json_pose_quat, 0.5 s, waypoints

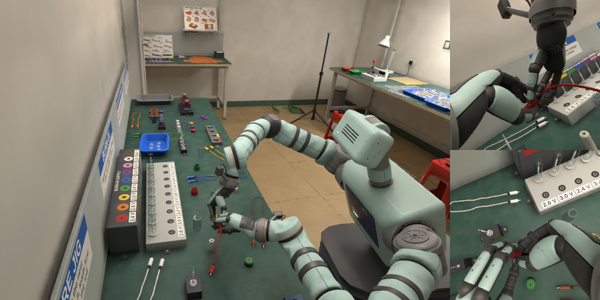R 634 42 148, -12 78 -61, 60 -43 -67, 5, tips 13 28 104, 21 45 106, 6 47 105. L 632 57 148, 57 -44 -69, -76 3 -65, 22, tips 12 -22 105, 20 -58 105, 5 -56 105. Base. Camera 716 742 747, -11 -89 -45, -99 10 5
{"right": {"position": [0.634, 0.042, 0.148], "rotation": [0.433, -0.842, -0.309, -0.089], "gripper": 0.005, "thumb": [0.013, 0.028, 0.104], "index": [0.021, 0.045, 0.106], "middle": [0.006, 0.047, 0.105]}, "left": {"position": [0.632, 0.057, 0.148], "rotation": [0.090, -0.582, 0.713, -0.381], "gripper": 0.022, "thumb": [0.012, -0.022, 0.105], "index": [0.020, -0.058, 0.105], "middle": [0.005, -0.056, 0.105]}, "base": [0.000, 0.000, 0.000]}

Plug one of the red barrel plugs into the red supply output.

{"right": {"position": [0.632, 0.041, 0.148], "rotation": [0.428, -0.843, -0.315, -0.089], "gripper": 0.000, "thumb": [0.015, 0.038, 0.101], "index": [0.019, 0.039, 0.103], "middle": [0.005, 0.042, 0.102]}, "left": {"position": [0.615, 0.072, 0.167], "rotation": [0.088, -0.584, 0.717, -0.369], "gripper": 0.021, "thumb": [0.012, -0.023, 0.105], "index": [0.020, -0.056, 0.105]}}
